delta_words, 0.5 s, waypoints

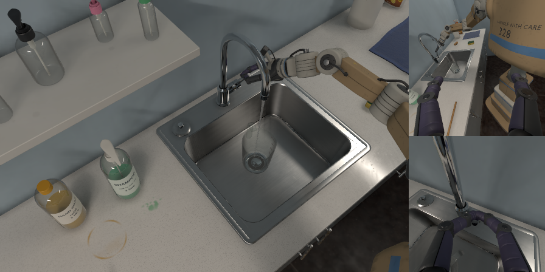R 105 872 814, -69 58 42, 52 0 85, 0, tips 0 -7 145, 0 3 145. L 47 637 -32, 57 42 71, 72 16 -68, 126, tips 0 75 146, 0 -74 147. Camera 1177, -3 84 55, 100 4 0

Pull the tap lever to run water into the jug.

R right 18 up 9 near 20 tipaway 0t500530479i500461467 L right 0 tipaway 0
